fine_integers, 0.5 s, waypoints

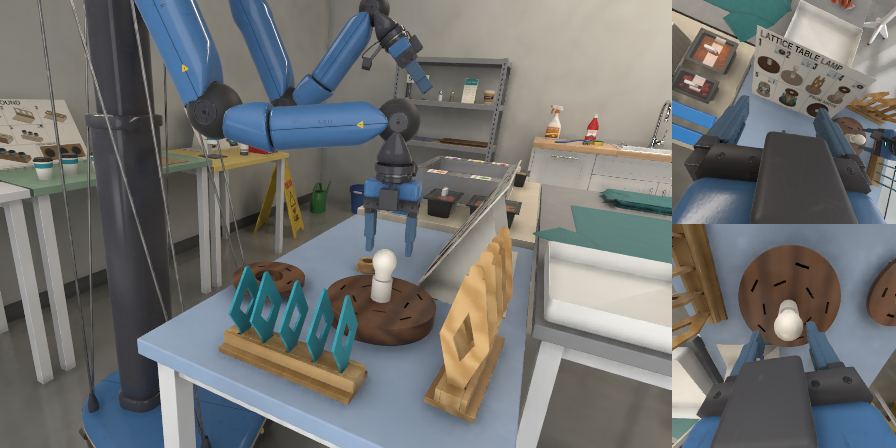R 553 -184 145, 4 -1 -100, -99 11 -5, 62. L 582 200 435, 65 -2 -76, -3 -100 0, 94. Camera 580 -894 409, -17 94 -31, 98 20 7
55261,-18397,14509,-20821,23171,-587,6166,58176,19975,43546,29325,-432,10906,9400

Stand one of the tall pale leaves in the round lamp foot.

62749,-19415,21203,-26523,14137,-6769,2966,58161,19982,43549,29324,-431,10906,9400
